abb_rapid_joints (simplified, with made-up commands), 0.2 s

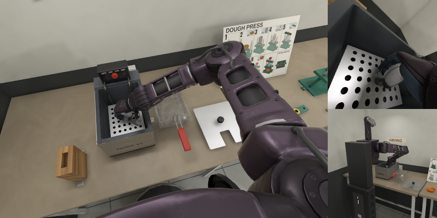R joints 79 21 -119 94 -136 24 -137, 471 50 90, 4 2 -100, 49 87 3, 23, tips 13 22 105, 20 57 105, 5 57 105, -8 34 56, -18 32 49. Torso joints 767. Base. Head -16 58. Camera 118 -21 674, 51 -15 -85, -28 -96 0
MoveAbsJ [79.3,21.4,-119.3,93.8,-136.0,24.5,-136.8], v10, fine, tool0;
g_MoveTo 22.6;
Set_thumb [12.8,21.7,104.5];
Set_index [20.1,57.0,105.3];
Set_middle [5.4,56.8,105.2];
Set_ring [-8.0,34.0,55.5];
Set_little [-17.7,32.4,49.4];
Set_torso [767.2];
Set_base [0.0,0.0,0.0];
Set_head [-16.0,57.9];

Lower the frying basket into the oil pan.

MoveAbsJ [84.5,23.5,-119.3,98.6,-132.7,27.1,-135.2], v200, fine, tool0;
Set_thumb [12.8,21.8,104.5];
Set_middle [5.3,57.2,105.2];
Set_ring [-8.0,34.0,55.6];
Set_little [-17.5,32.5,49.4];
